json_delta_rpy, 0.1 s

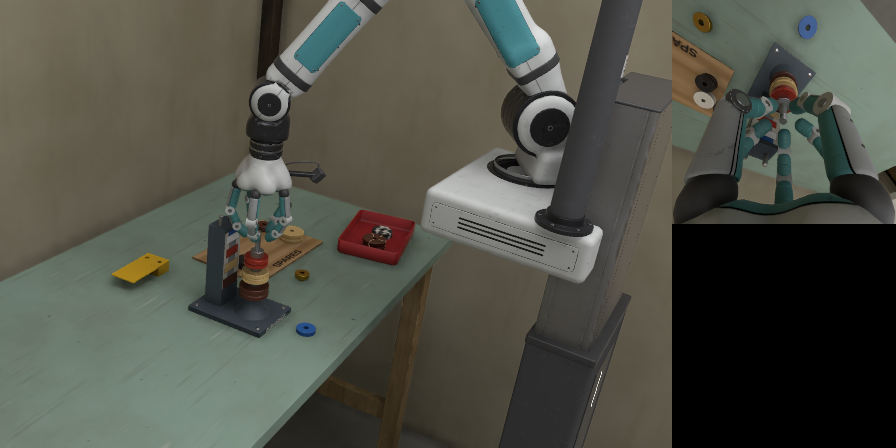R 458 262 185, 0 0 -100, 28 96 0, 32, tips 0 -25 146, 23 -7 146, 13 18 145, -14 20 146, -24 -7 146. Camera -269 1315 789, 43 -80 -41, -85 -52 12

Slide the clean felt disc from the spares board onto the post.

{"arm": {"position": {"x": 10.9, "y": -8.4, "z": 14.6}, "rotation": {"roll": 0.0, "pitch": -0.1, "yaw": -1.3}, "grip": 0.35, "thumb": {"thumb_x": 0.0, "thumb_y": -2.0, "thumb_z": 0.0}, "index": {"index_x": 2.4, "index_y": -0.9, "index_z": 0.0}, "middle": {"middle_x": 1.4, "middle_y": 2.1, "middle_z": 0.5}, "ring": {"ring_x": -1.4, "ring_y": 2.0, "ring_z": 0.1}, "little": {"little_x": -2.4, "little_y": -0.3, "little_z": 0.1}}}
